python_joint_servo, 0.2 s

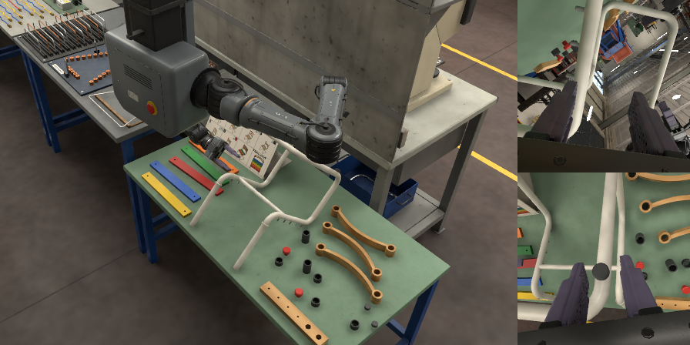R joints 84 89 -85 126 -79 4 -51, 356 -391 413, 10 17 -98, -1 -98 -18, 36. L joints 19 32 -70 75 -28 38 -37, 312 -9 145, -1 -99 -15, 69 -12 72, 56. Torso joints 533. Base. Camera -913 -1208 1593, 57 49 -66, 67 -74 3
right.servo_j([1.473, 1.547, -1.479, 2.200, -1.381, 0.073, -0.892])
right.gripper.move(0.036)
left.servo_j([0.330, 0.566, -1.221, 1.303, -0.484, 0.665, -0.648])
left.gripper.move(0.056)
torso.move(0.533)
base.move(0.000, 0.000, 0.000)

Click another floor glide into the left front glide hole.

right.servo_j([1.454, 1.666, -1.483, 2.221, -1.239, 0.022, -0.805])
right.gripper.move(0.030)
left.servo_j([0.330, 0.567, -1.221, 1.304, -0.484, 0.665, -0.648])
